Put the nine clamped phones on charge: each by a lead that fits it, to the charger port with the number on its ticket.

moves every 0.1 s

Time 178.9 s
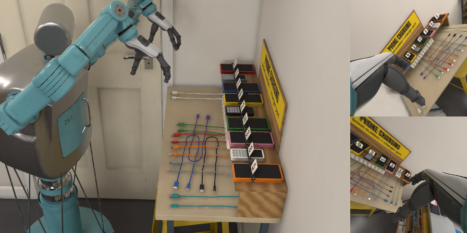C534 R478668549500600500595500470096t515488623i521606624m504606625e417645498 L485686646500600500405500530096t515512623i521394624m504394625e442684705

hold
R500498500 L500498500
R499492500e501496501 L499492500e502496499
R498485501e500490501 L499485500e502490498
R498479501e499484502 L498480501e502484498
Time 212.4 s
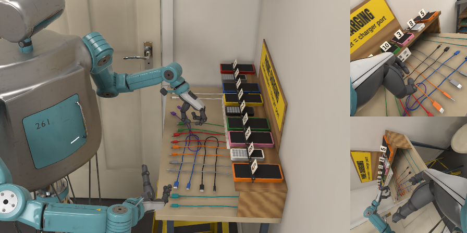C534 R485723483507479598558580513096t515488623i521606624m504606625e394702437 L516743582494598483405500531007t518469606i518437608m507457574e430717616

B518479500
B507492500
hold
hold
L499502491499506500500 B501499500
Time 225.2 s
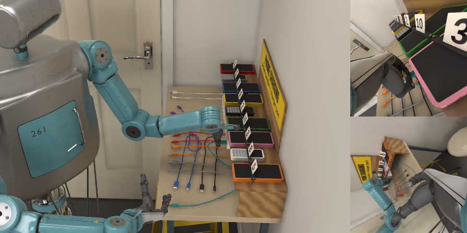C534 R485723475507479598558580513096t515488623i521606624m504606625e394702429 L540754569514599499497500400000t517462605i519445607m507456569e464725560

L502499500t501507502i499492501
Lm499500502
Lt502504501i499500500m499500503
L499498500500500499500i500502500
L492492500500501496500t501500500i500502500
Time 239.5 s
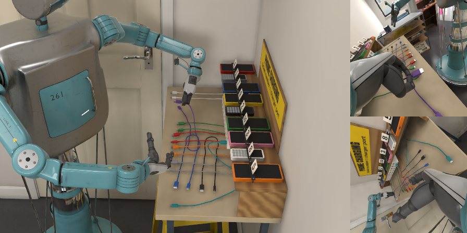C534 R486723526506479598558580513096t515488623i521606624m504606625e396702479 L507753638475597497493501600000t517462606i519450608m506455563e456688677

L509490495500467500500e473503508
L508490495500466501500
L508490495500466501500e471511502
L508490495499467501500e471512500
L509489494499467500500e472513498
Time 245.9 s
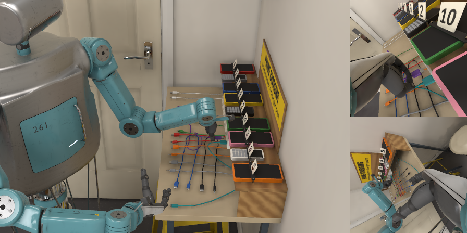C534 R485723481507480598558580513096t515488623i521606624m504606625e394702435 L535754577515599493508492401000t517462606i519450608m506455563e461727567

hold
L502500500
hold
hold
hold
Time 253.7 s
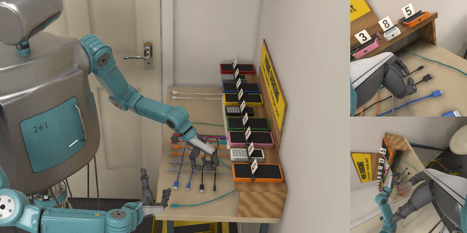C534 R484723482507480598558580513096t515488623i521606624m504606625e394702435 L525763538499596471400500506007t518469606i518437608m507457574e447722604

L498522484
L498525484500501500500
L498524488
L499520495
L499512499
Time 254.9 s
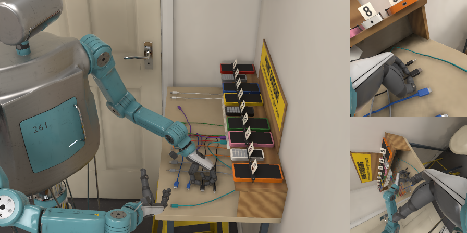C534 R484723481507479598558580513096t515488623i521606624m504606625e394702435 L524775532498596471400500507002t518466606i518441608m507457574e445726597

Lt500497500i501505500
Lt500498501
Li501505500
Lt500501500i500501500
Lt500497498i500504498m500500498
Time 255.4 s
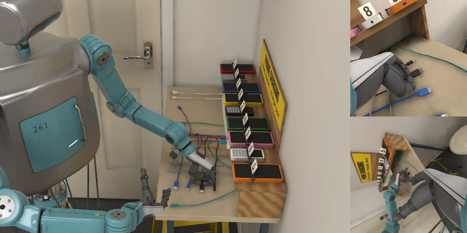C534 R484723481507479598558580513096t515488623i521606624m504606625e394702435 L524775532498596471400500507000t518464606i519446608m507457574e445726597

Lt500498499m500500497
Lm500500497
Lm500500497
Lt500498499m500500497
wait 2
L500488501
L500475503500499500500m500500501
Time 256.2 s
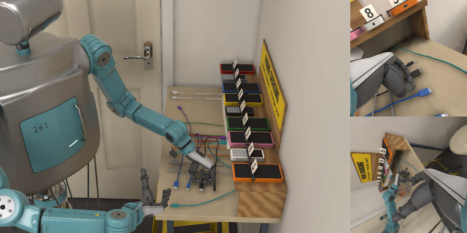C534 R485723481507479598558580513096t515488623i521606624m504606625e394702435 L524771533498596471400500507000t518463605i519447607m507456569e445726597

L497464511500491500500
L491461522500483500500e486500505
L486464533500475500500
L485469539500470500500
L485471542500467500500t500497499i501503499
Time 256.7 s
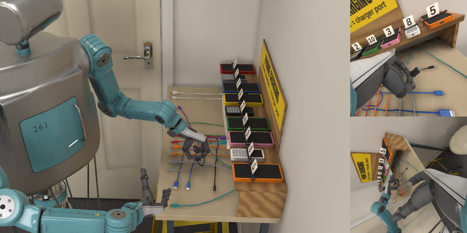C534 R484723481507479598558580513096t515488623i521606624m504606625e394702435 L519755546508595471404500473000t518463605i519448607m507456569e436726599

L487473542500467500500t500496499m500500499
L495482542500467501500i501504498e490506486
L505491541500467501500t500495498i500505498e501506484
L515499541500467500500t500494497i500506497e509506481
L520504540500467500500t501493497i501506497e516506479
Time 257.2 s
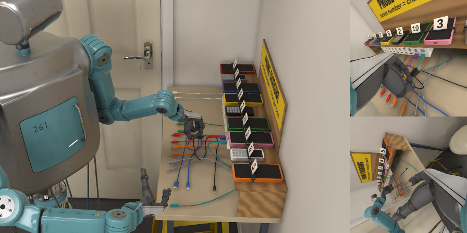C534 R484723481507480598558580513096t515488623i521606624m504606625e394702435 L520747570524595481440499420000t518462606i519448608m507457569e432730591

L523507539501467500500i502507496e523504479
L523508536501467500500t501492496i502508495m500500499e527502479
L520511527501470500500t501491496i501509495e526501479
L517513516501475500500
L513513507501481499500t501489495
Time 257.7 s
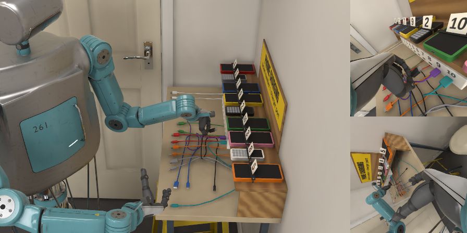C534 R484723481507480598558580513096t515488623i521606624m504606625e394702435 L531752585530595496488499401000t517462607i521449608m507457568e445731580

L508511501501486499500t502489494i500510494m500499499
L504506500t502488493i501511493
L501502500500498500500t503487492i502512492m500499498
Lt502491495i501509495m500500497
hold
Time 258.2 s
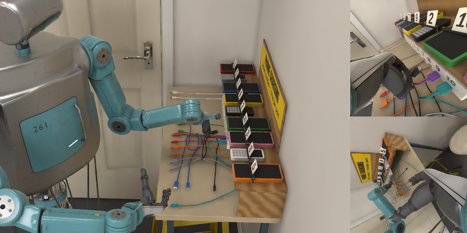C534 R484723481507480598558580513096t515488623i521606624m504606625e394702435 L532755585531595499497500400000t517462607i519448608m507456565e448731576

Lm500500498
Lt502490495m500499498
hold
hold
L502500500502499505500
L503499500504499509500
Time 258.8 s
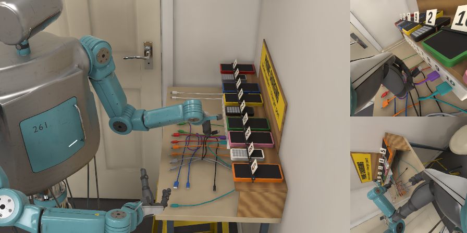C534 R484723481507480598558580513096t515488623i521606624m504606625e394702435 L532755585527596501498502400000t517462607i520449609m507455563e450730576

L504499499506499512500e521495491
L504499499507499513500e521494484
L504498499506499513500e520493481
L504498500506499512500e518493482
L505500500504499508500
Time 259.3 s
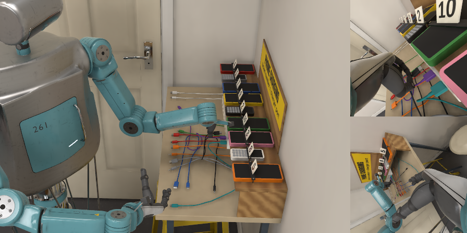C534 R484723481507479598558580513096t515488623i521606624m504606625e394702435 L534754585505599512498512401000t517462607i520449609m507455563e460727568

L506500499
L504500500
L502500500
hold
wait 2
L502500500
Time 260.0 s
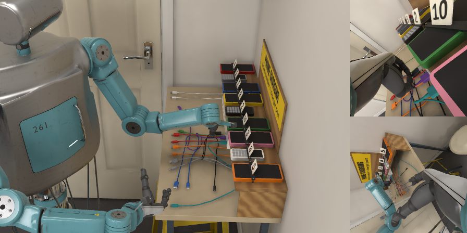C534 R484723481507479598558580513096t515488623i521606624m504606625e394702435 L535754585504599512498512401000t517462607i520449609m507455563e463726567

L504500500e502499493
L504500500e502499490
L503500500e502499491
L505500500
L507500500
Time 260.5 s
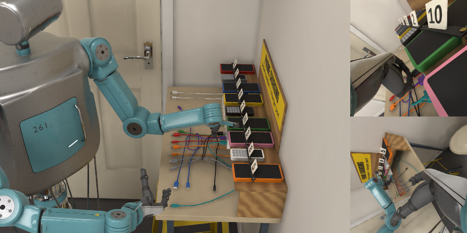C534 R484723481507479598558580513096t515488623i521606624m504606625e394702435 L537754585503599512498512401000t517462607i520448609m507455563e464725564

L506500500
Lt503488493i502511492
Lt503486492i502512491
Lt504485491i503514490
Lt504483489i504515488
L502499500500500499500t504481487i504517486
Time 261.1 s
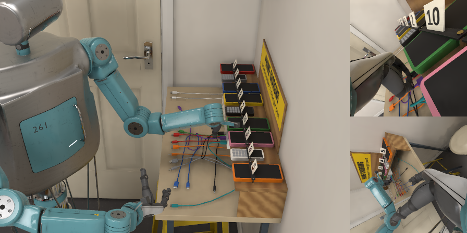C534 R484723481507480598558580513096t515488623i521606624m504606625e394702435 L538754585504599512498512401000t516462607i519448609m507455563e465725564

L502498499500500498500
L502497499500500497500
L502497499500500496500
L502497499500501496500
L501498499
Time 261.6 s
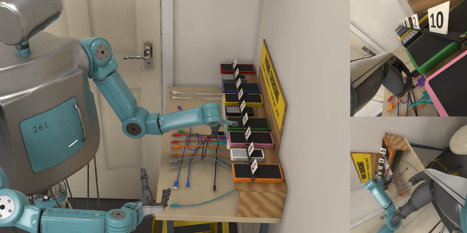C534 R484723481507479598558580513096t515488623i521606624m504606625e394702435 L538753585508599512498512401000t516462607i519448609m507455563e463726564

L501499500496500500500
L501499501489500500500
L501499502484500500500
L501500502483500500500
L502500501487500501500
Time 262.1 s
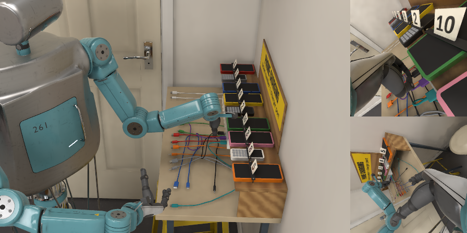C534 R484723481507479598558580513096t515488623i521606624m504606625e394702435 L538753585509599493498493400000t516462607i519449609m507455563e463726564

L503499500495500500500
L504499500502500500500
L505499499505500499500
L506499499504500499500
L507499500500500499500
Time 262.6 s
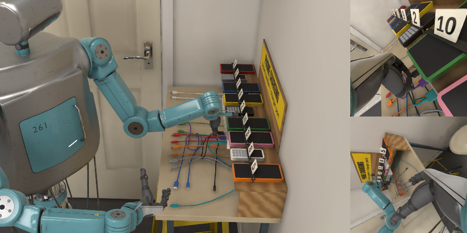C534 R484723481507479598558580513096t515488623i521606624m504606625e394702435 L538753585508599493498493400000t515462607i519448609m507455563e464725564

L509499500
L510499500
L510499500
hold
L505500500
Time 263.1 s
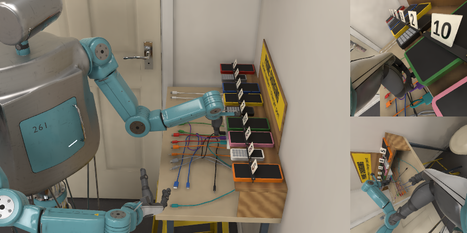C534 R484723481507479598558580513096t515488623i521606624m504606625e394702435 L540753585508599492498492400000t514462607i519448609m507455563e466724563

L503499500
L502499500
hold
hold
hold
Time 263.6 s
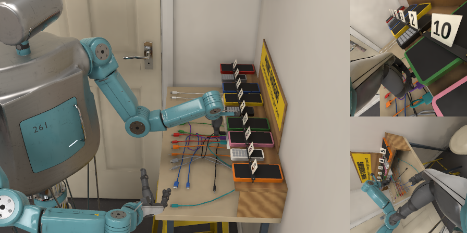C534 R484723481507479598558580513096t515488623i521606624m504606625e394702435 L540753585509599492498492400000t514462607i519448609m507455563e465725563

L502500500499500500500t506483488i504515488m500501501
Lt504491494i501506494m500501505
Lt504501498i500495498m499502509
L502499500t503505499i499491499m499501506
Lt504507500i499490500
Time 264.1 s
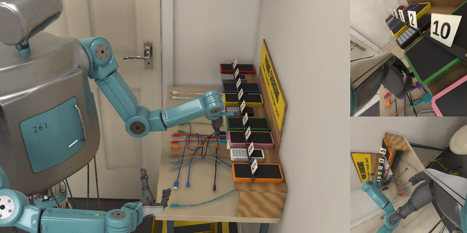C534 R484723481507479598558580513096t515488623i521606624m504606625e394702435 L540753584509599491498491400000t517463606i519445607m506457570e465724563

Li499491501m500500502
Lt502504501i500497501
Li500501500m500500502
L500498500500500498500m500500502
L497495500500500495500m500500502
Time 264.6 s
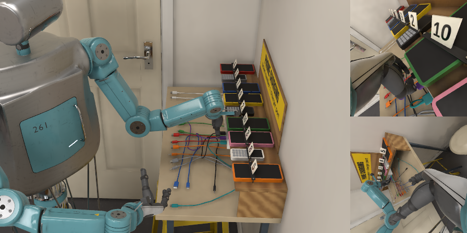C534 R484723481507479598558580513096t515488623i521606624m504606625e394702435 L540753585510599491498491400006t517468606i518438608m506457572e465725563

L490492500501501492500m500500502
L481490501502504490500t500499500
L476489502503506490500
L474489503504507491500
L477491502504507493500t499499500
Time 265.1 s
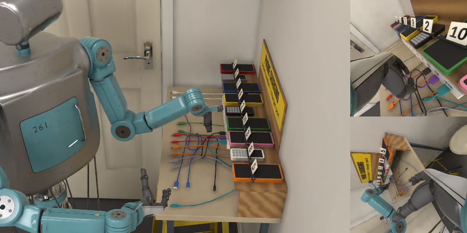C534 R484723481507479598558580513096t515488623i521606624m504606625e394702435 L532747585526596494489496401005t518468607i518439608m506457574e450731566

L482494501503505495500
L489496501501503497500
Le493501506
hold
L500500500501500500500
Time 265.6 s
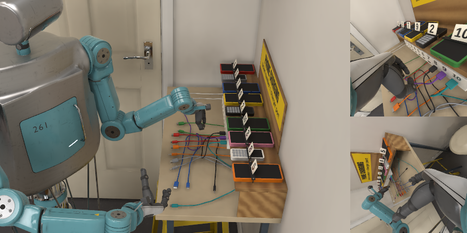C534 R484723481507480598558580513096t515488623i521606624m504606625e394702435 L527745586530595495484499401005t518468607i518439608m506457574e442732568

L500500500
L500500500500500500500
B499501500
B494508500
B484519500
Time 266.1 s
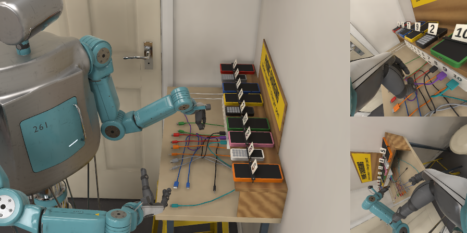C534 R485723482507479598558580513096t515488623i521606624m504606625e394702436 L527745587530595495484500401005t518468607i518439608m506457574e442732570

B475530500
B469536499
B468538499
B472534500
B480524500
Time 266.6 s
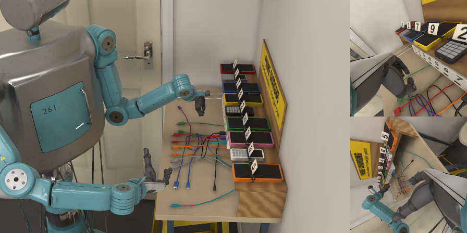C534 R485723508507480598558580512096t515488623i521606624m504606625e395702461 L527745612530595495484500401005t518468607i518439608m506457574e443732594

B490511500
hold
hold
hold
hold
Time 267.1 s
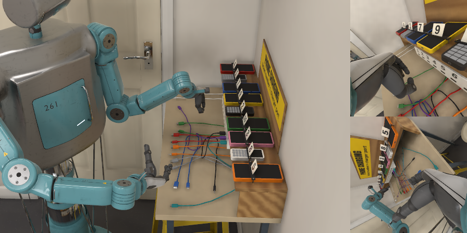C534 R485723510507479598558580513096t515488623i521606624m504606625e395702464 L527745615530595495483500401005t518468607i518439608m506457574e443732598

hold
hold
L498500501500507500500t500501500i500499500
L496500504500514500500t500502500i500498500
L494500506500521500500e480500534
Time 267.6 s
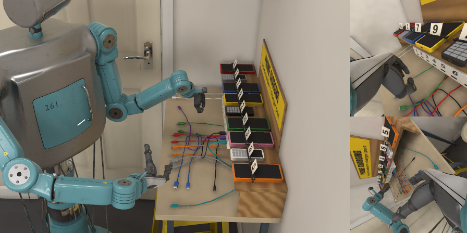C534 R485723511507479598558580513096t515488623i521606624m504606625e395702464 L526745616530595492474500403006t517468607i518438608m506457574e440733601

L493501506500527500500t500501500e477495554
L492502507500531500500e474490557
L491501507500533500500e474487550
L492500507500533500500e475483545
L492501507499533500500
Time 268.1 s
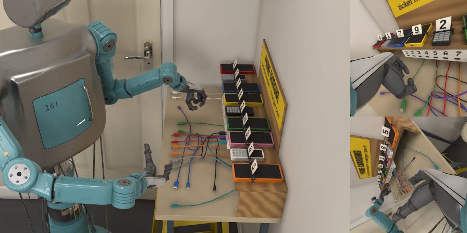C534 R485723511507480598558580513096t515488623i521606624m504606625e395702464 L522746619521596479427501431007t517469607i518437608m506457574e427727627

L492501507499533500500
L492501508500533500500
L492501507500533500500
L493502507499533500500
L495504507499533500500
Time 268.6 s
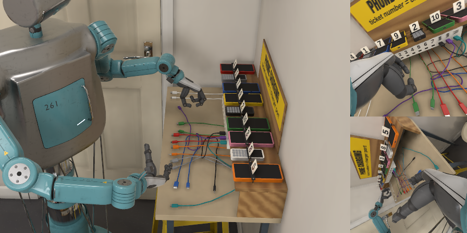C534 R485723511507479598558580513096t515488623i521606624m504606625e395702464 L517747622504596471401500485007t517469607i518437608m506457574e421713648

L497506507500533500500
L499509507500533500500e518478522
L500511506500533500500e523485514
L501512506499533500500e528490508
L501512506500533500500
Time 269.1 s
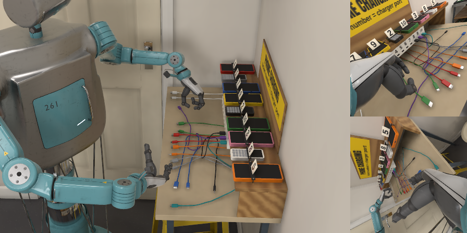C534 R485723511507480598558580513096t515488623i521606624m504606625e395702464 L516752625487596474410500544007t517469607i518437608m506457574e431702659

L501511505500533500500
L500511505500533500500
L500511505500533499500
L500512505500533499500
L500511504501530500500
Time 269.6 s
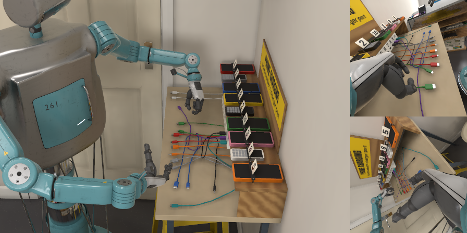C534 R485723511507480598558580513096t515488623i521606624m504606625e395702464 L515758629475596485452501588007t517469607i518437608m506457574e449699658

L500509504501526500500
L500506503501520500500
L500504502500514500500
L500503501500507500500
hold
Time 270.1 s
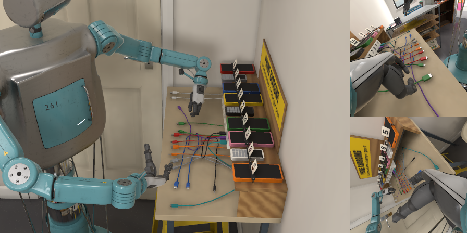C534 R485723511507480598558580513096t515488623i521606624m504606625e395702464 L515761630472596494482501598007t517469607i518437608m506457574e460697655

hold
hold
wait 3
L495507499500501500500
L490515497500503500500
L487522496500504500500
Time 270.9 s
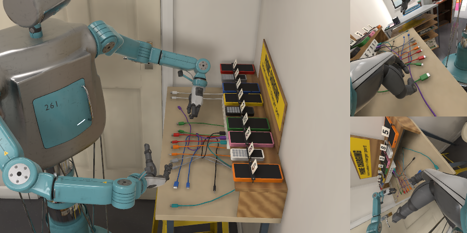C534 R485723511507479598558580513096t515488623i521606624m504606625e395702464 L513764630471596495484500599007t517469607i518437608m506457574e459699654

L487525496500504500500
L491524497
L496520499
L499511500
L500504500
